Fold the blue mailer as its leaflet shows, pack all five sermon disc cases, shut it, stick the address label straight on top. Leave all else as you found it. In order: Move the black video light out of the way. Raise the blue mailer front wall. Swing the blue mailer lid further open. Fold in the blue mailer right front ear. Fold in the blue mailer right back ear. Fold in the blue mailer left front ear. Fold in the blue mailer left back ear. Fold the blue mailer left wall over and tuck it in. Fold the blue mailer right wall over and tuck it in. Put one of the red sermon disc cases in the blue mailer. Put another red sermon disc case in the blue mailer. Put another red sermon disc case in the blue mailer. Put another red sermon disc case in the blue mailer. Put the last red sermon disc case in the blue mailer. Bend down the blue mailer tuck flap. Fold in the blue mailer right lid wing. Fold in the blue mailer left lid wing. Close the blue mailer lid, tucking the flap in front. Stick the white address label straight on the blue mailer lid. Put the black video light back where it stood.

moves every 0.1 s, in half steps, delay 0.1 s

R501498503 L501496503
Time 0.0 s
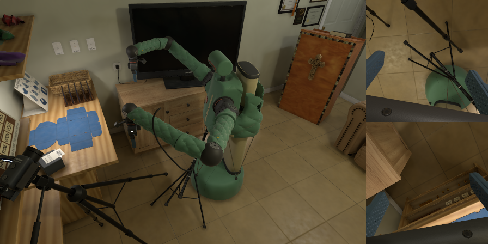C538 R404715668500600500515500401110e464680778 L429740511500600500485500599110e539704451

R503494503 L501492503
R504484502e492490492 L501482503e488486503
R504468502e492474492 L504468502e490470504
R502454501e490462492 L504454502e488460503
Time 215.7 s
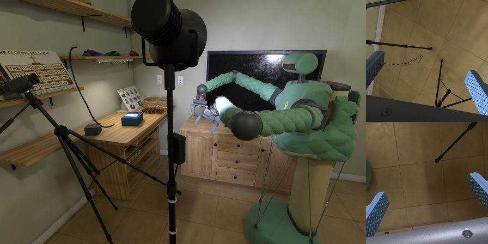C519 R533616627482593469402487517110e630545734 L535616551448585506584553489110e565562424

B454555485
B453557485
B452559484
B452558484
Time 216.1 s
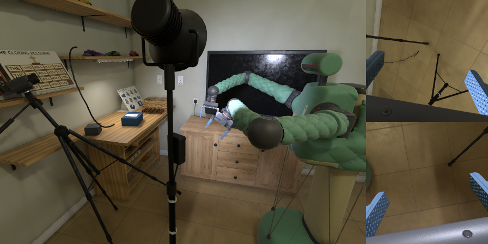C519 R553616609481593470403487522110e653545712 L552616533448585509583553485110e576562405

B452558484
B454556485
B456553485
B458551486
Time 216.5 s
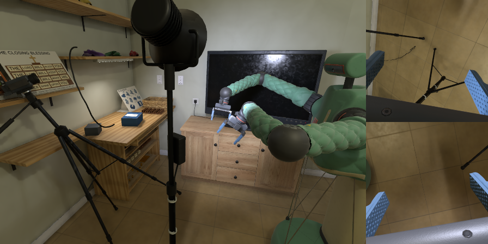C519 R572616590479593471404487526110e677545688 L567616514448585511583553481110e585562385

B460548487
B463544488
B466540489
B471535490
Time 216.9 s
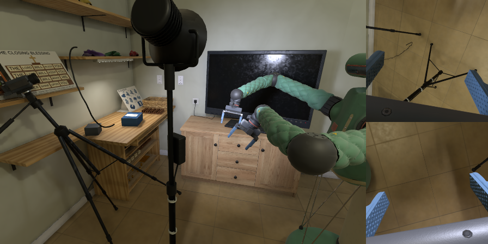C519 R587616573478593471405487530110e697545667 L579616498449585513582553478110e593562368

B476530492
B480524493
B484518495
B490512497
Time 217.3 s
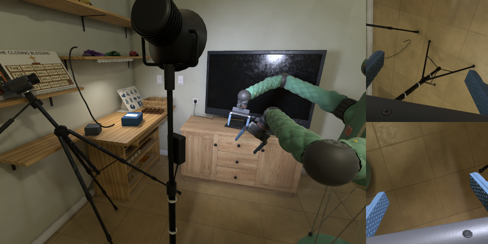C519 R595616563478593472406487532110e708545653 L586616488449585514582553476110e597562357

B495506498
hold
hold
hold
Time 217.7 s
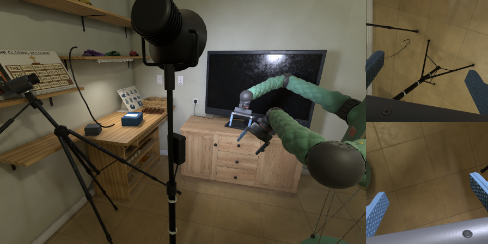C519 R597616561478593472406487532110e712545649 L588616486449585514581553476110e598562354

hold
hold
hold
hold
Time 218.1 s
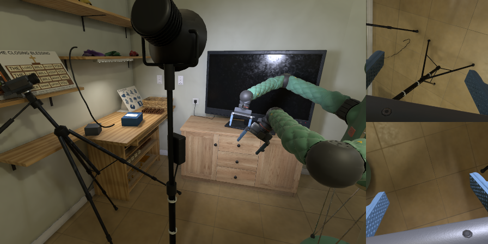C519 R597616561478593472406487532110e712545649 L588616486449585514581553476110e599562354

hold
R520454489493504504500 L486468463520498502500e534494430
R540410480484510508500 L471438425539494502500e571502365
R553382474480512509500 L466418397549492503500e599520334
R553384474480510509500 L467420399549492503500e604534350
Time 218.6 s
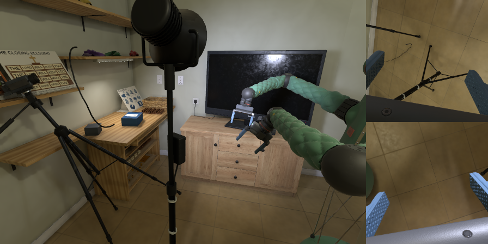C519 R600608560474591467408487536110e718544651 L584610479448582524581556485110e606561339

R547384478480512509500 L459418402549492503500e613532357
R546386480478512509500 L456418405549492503500e617528375
R549386482478512509500 L453418404552492504500e622530386
R551384481478512509500 L455416403552492504500e619528401
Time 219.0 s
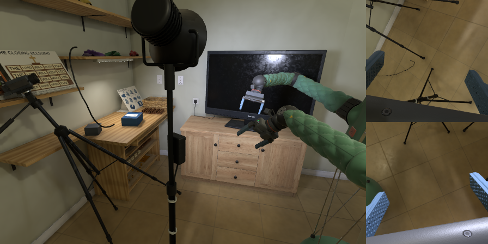C519 R611583555464583457412486546110e732543654 L577594459445568548581558510110e630567309

R552380479478512509500 L452414400552492504500e614520418
R552378479478512509500 L446414400554492503500
R551382481477510508500 L439418404552494504500
R549380482476510510500e538492500 L431418407552494504500
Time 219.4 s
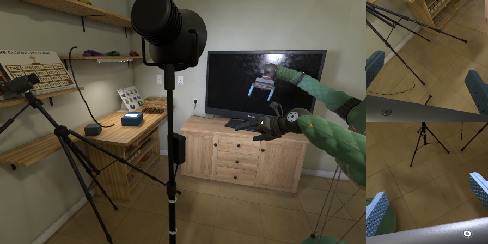C519 R622559551455573449418488556110e744543656 L566576438440545566578551536110e655571290

R551382481476512510500 L424422409547492503500
R553378480478512509500 L418424411543492503495
R553380482478512509500 L415428415539494502500
R551378483478512509500e524486496 L407432417539494502493
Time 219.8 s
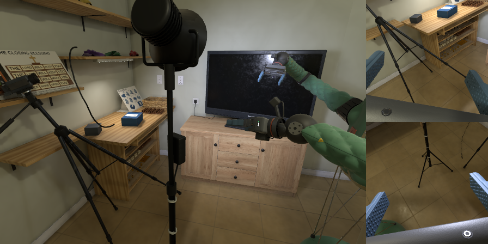C519 R632534547445561442424493564110e753542656 L550560419436520574575537555110e667573284

R551384483478512509500e526484496 L408436425537494503500
R547394484480510509500e520484496 L412440432533494504500
R540414487484508508500e513486496 L418448439530494503500
R523448494491504505500 L422450444528494503500
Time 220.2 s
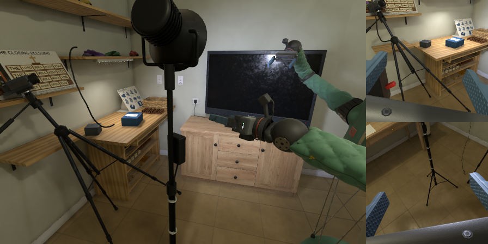C519 R642511543437548439430498571110e759539655 L531547402433500574572522565103e665574285

L425452445528496503500
R503498503498500501500 L424450443530496503496e453526524
L418448439532494502500
L429446446528494501500
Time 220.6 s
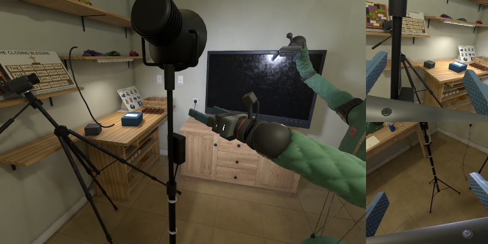C519 R644505542435544439432500573110e760538655 L514538390431484570570509571103e657578289

L460470467515496501500
hold
L505494503
hold
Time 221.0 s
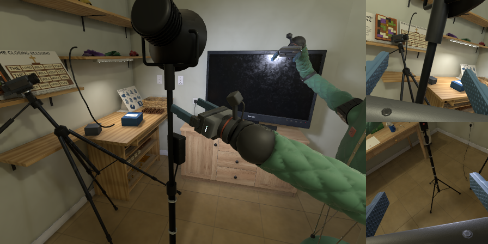C519 R644505542435544438432500573110e760538655 L503532382429475566568500573099e651582292

hold
hold
hold
hold
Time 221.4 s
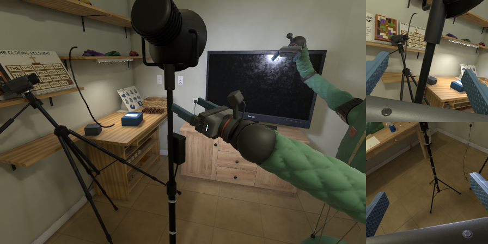C519 R645505542434544439432500573110e760538655 L504532382429474566568500574099e651583293

hold
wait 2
R503500503 L504496505
R502500506 L504496507
R504500507
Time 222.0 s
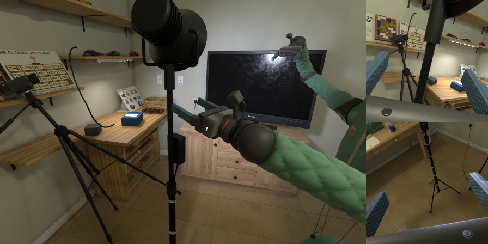C519 R645505542434544439432500573110e760538655 L504532382429474566568500573099e651583293

hold
hold
hold
L474486530502500499482e455510530
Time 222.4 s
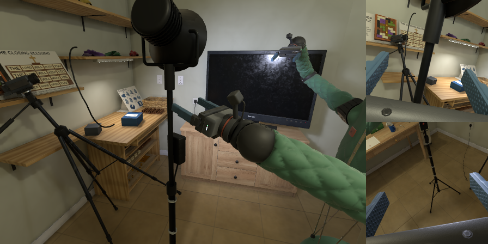C519 R645505543434544438432500573110e761539655 L504531383429474566568500573099e651582293

R503498501 L446476560502500499465e418516557
L431472578e402518573
L435470570501500502476e410514572
L451476554e431506559
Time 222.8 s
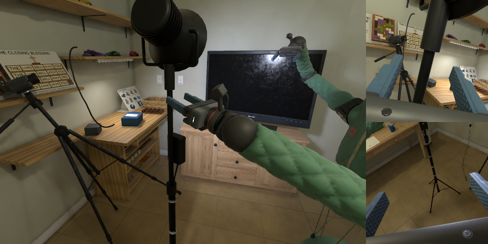C519 R644505543434544439432500573110e761539655 L495528392429474566568500573064e639584301

L468478538
L487484517
hold
L502498499
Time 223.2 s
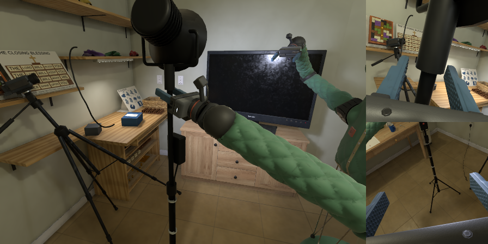C519 R645505543435544438432500573110e761539655 L486525401430473566568500573049e630584309

L501498502500500500460
L501498502500500500460
L503498501500500500460
L504496501500500500460
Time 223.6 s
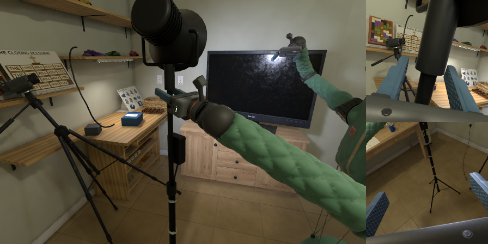C519 R645505543434544439432500573110e761539655 L486525401429473566568500573041e629584309

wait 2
L504492499
L504484499
L504472499
L504454499
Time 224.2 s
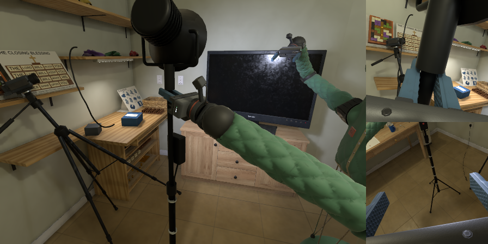C519 R645505543434544439432500573110e761539655 L486525401429474566568500573017e629584309

L508434499
L513420502
L513414506
L509432508
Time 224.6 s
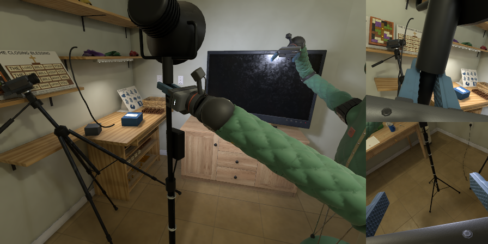C519 R644505542435544439432500573110e761539655 L485519400429474566568499573017e629578309

L504456505
hold
L500482500
hold
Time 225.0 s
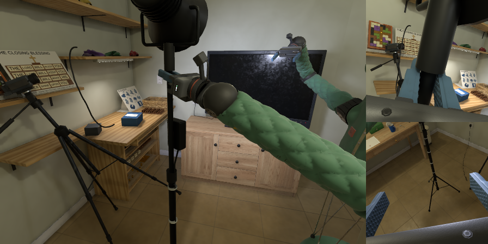C519 R645505543434544439432500573110e761539655 L486511401429474566568500573017e628574310

hold
hold
hold
L506486504
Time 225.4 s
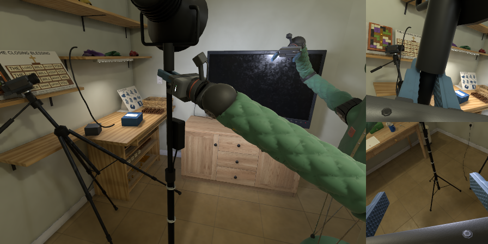C519 R644505543434544439432500573110e761539655 L486511401430473566568500573017e628575310

L506486504
hold
L505482503
Le484496516
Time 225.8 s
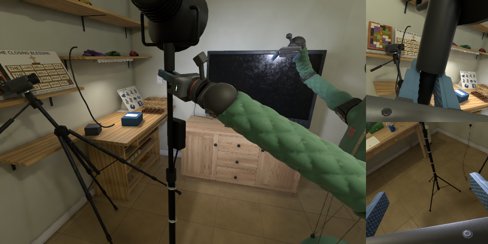C519 R644505543435544439432500573110e761539655 L486511401429474566568500573017e628574310

hold
hold
B500500499
B500500498
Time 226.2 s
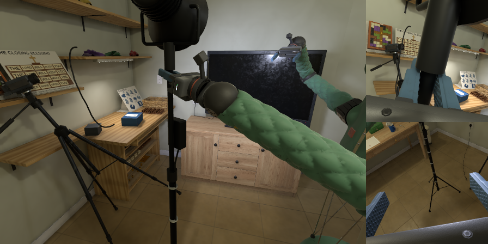C519 R645505543434544439432500573110e761540655 L486511401429474566568499573017e629573309

B500500496
B500500495
L504486505501500497500 B500500494
B500500492
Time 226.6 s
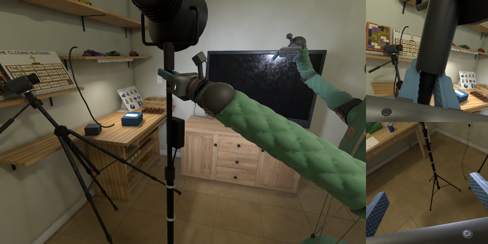C519 R645505544434544439432500574110e763540655 L485511404430473567569501572017e627574311

B500500490
B500500489
B501501488
L506482504 B501501487
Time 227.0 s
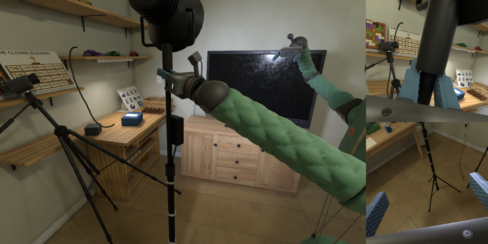C519 R648505547432544441434500575110e768540655 L484511411432475568571499571017e624572314

L503482503501500504500 B500500485
L504484505 B500500484
B501500483
B501500482
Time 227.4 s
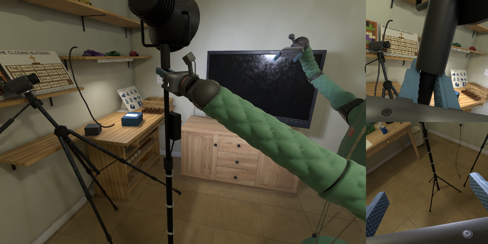C519 R651505551430544444438500578110e776540654 L482511422435473571574499568017e617573320

B500500481
B500500481
L506484500503500495500 B501500480
B501500478
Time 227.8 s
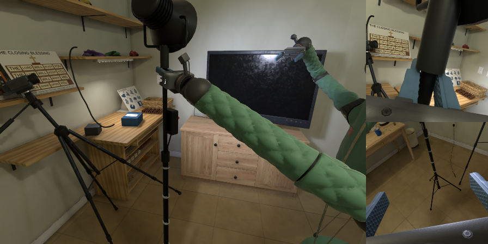C519 R656505557427544448442500581110e786540652 L480511437439473575577501563017e609574328

L504484505501500497500 B500500477
L504482505 B500501476
B501501477
L506480500501500504500 B501500476
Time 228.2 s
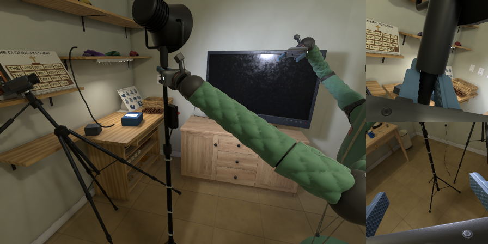C519 R662505563424544453447500585110e799540650 L478511455443475578581498558017e601572337

L505484503500500506500 B501500475
B501500475
B501500475
B500500474
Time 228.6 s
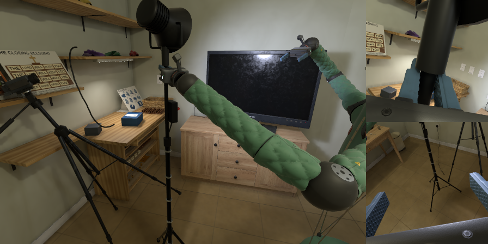C519 R669505569421544458453500589110e811540646 L478511475449473582585500552017e592574349

L504484501501500496500 B500500475
L506482498502500493500 B501500474
B501501474
B500501474
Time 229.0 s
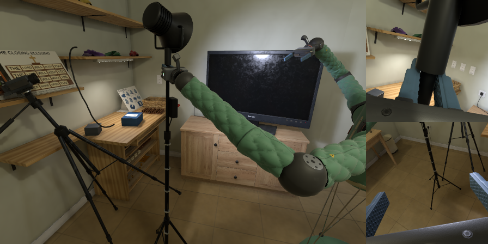C519 R677505575418544464460500592110e825540642 L480511496456474586589501546018e583573362

B500500475
B501500475
L508482504501500504500 B501500475
L506484504500500506500 B501500475
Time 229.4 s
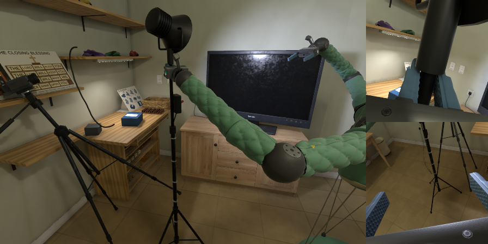C519 R686505581415544471467500594110e838540636 L483511516462474589592497539017e576572374

L505484503 B501500476
L504484501500500506500 B501501476
B500500477
L504486501499500498500 B500500478
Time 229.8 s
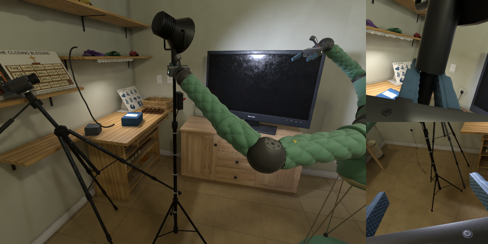C519 R694505586413544477474500597110e850540629 L487511535469473591595500532017e570574388

B501500479
B501500479
L504484501503500495500 B500500480
L506482500 B500501481
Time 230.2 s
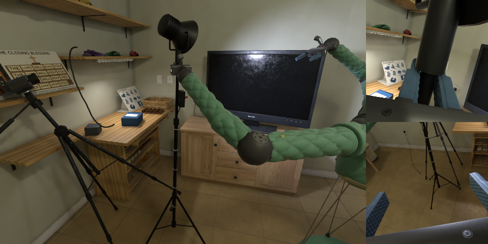C519 R702505589412544482480500598110e860540623 L492511552475474593596502526018e565573400

B501501482
B501500483
B500500485
B500500486
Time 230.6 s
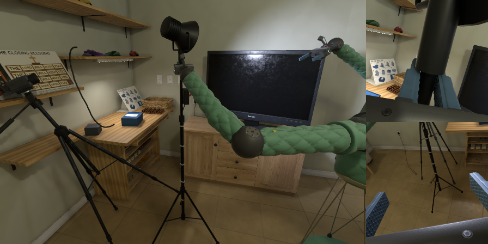C519 R708505592411544487485500599110e868539617 L497511565479474594598498521017e562573409

B500500487
B500500488
B500500490
L504484499502498499500 B501500491
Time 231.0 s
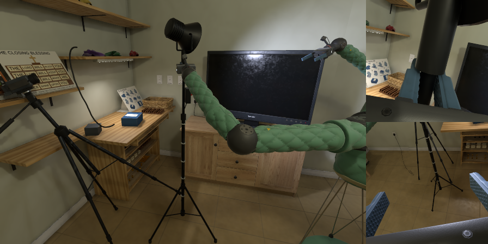C519 R713505594411544490489500599110e874540613 L501511576484474595599500517018e560573417

B501500492
B500500493
L507482502506500498500 B500500495
B500500497
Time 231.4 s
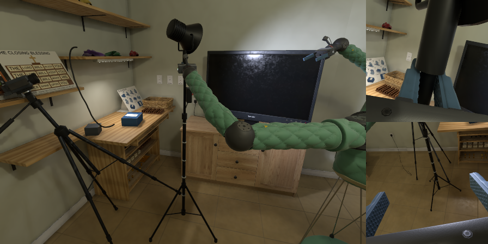C519 R716505595411544492492500600110e877540610 L504511582485475596599500515017e559572421

B500500498
hold
hold
hold
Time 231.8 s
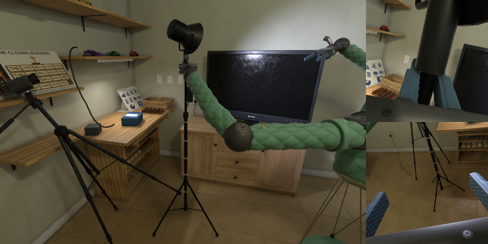C519 R717505595410544493492500600110e878540609 L505511583485472595599499515017e559574423

L506484498497500503500
hold
L506480500501500502500
hold
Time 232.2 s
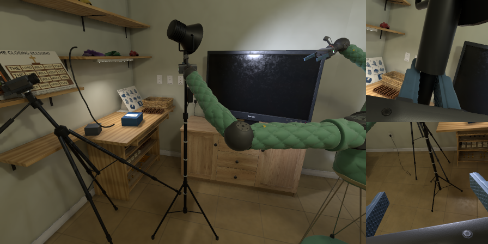C519 R717505595410544493492500600110e878540609 L504511583486475596599500515017e559572422

L509478501508500499500
L509478501
hold
L506486500502500499500
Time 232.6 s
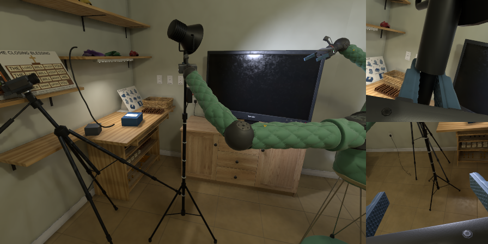C519 R717505595410544493492500600110e878540609 L504511583486475596599501515017e559572422

R506498498 L504490499
L497488492
L492482488
L486482484
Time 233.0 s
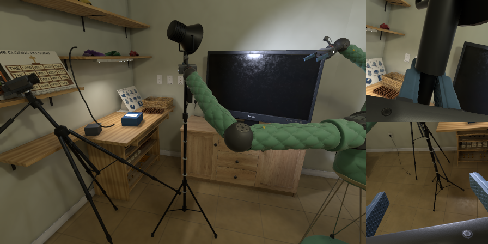C519 R717505595410544493492500600110e878540609 L504512583486474595599499515018e559574423

L483482480499500503500
L479482475499500504500
L474482473
L471482470505500503500
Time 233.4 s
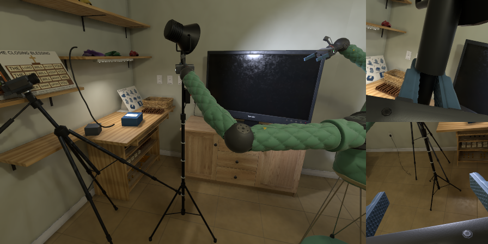C519 R717505595410544493492500600110e878540609 L499512579486476596599500514017e559575421

L466482467505500503500
L458482463506500504500
L458482461504500505500
L457482459502500506500
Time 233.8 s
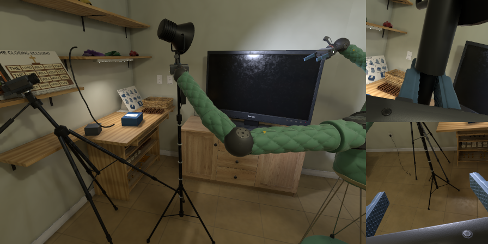C519 R717505595410544493492500600110e878540609 L491512572488475596599498512017e559579421

L460480461503500508500
L463482466
L469486470503498509500e496526539
L474490473e496526537
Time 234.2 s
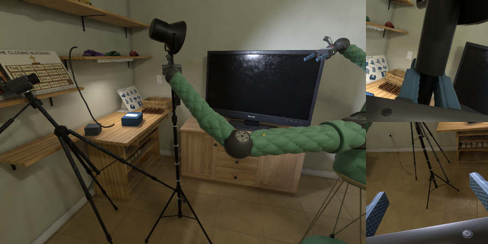C519 R717505595410544493492500600110e878540609 L481512564489475596599497510018e559581422

L478498478e496522533
L484500482504500505500
L490498489
L493498492e496522533
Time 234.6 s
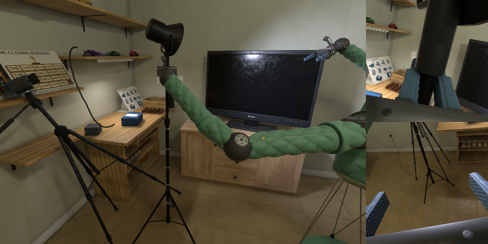C519 R717505595410544493492500600110e879540609 L475514558490476597599503511018e559584423

L499494496
hold
hold
L508482499504502494500
